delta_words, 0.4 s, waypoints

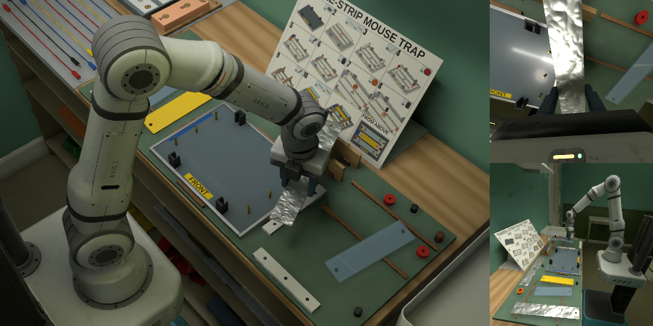R 105 1053 789, 3 100 3, 90 -2 -44, 49. Base. Camera 1181, -1 78 63, 100 1 0

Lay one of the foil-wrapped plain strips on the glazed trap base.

R left 25 down 7 away 56 tipnear 1 ccw 27 close 11 B500500500
